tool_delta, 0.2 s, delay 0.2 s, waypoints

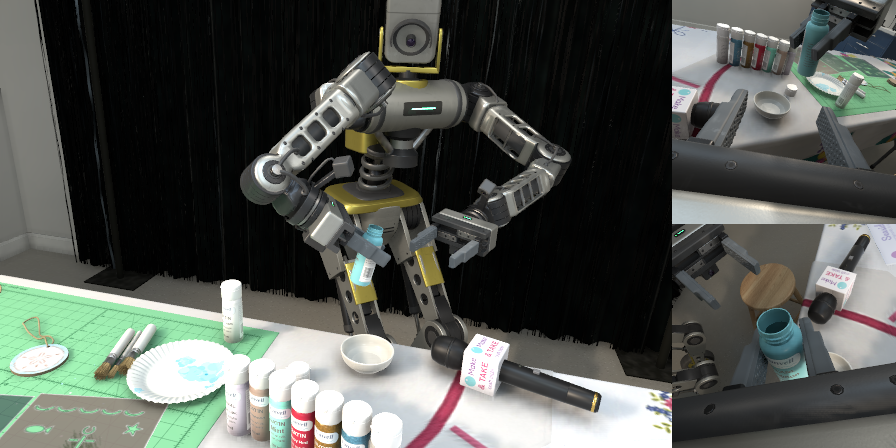R 75 306 726, 82 57 11, 13 0 -99, 31. L 182 337 808, -67 14 -73, -74 -5 67, 70. Camera 481, 1 34 94, 100 -3 0

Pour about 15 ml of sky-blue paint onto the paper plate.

R418515434478473513496 L499486419501478504500
